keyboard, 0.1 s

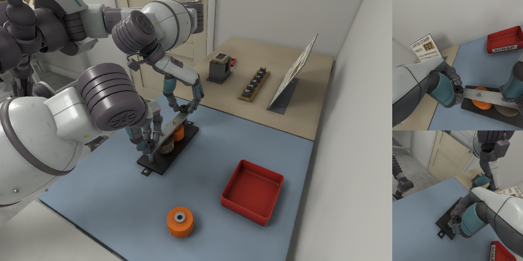R -126 425 420, 1 100 1, 22 -1 98, 22, tips 20 37 153, 34 80 155, 9 80 155. L -39 425 580, 0 100 0, -99 0 -11, 23, tips 21 -36 153, 33 -79 154, 8 -79 154. Base. Camera 1373, 0 67 74, 100 0 0

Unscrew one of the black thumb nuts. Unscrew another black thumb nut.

R> q2 x13 thumb -2 -7 1 index 2 4 1 middle 0 5 1 L> q2 x13 thumb -1 7 2 index 0 -2 2 middle 0 -3 1
